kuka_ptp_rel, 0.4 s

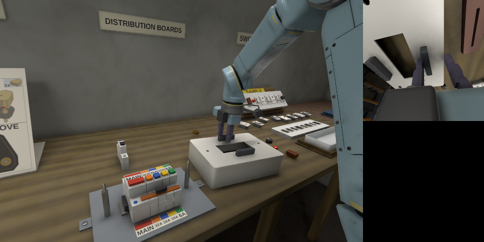R joints 26 23 5 106 -19 60 -117, 496 -174 81, 0 0 -100, 99 -15 0, 38. Torso joints 394. Camera 106 238 333, 81 -48 -35, -49 -87 6

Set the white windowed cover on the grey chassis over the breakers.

PTP_REL {A1 -0.01, A2 0.05, A3 0.00, A4 -0.04, A5 0.00, A6 0.04, A7 0.02}
GRIP(0.9)
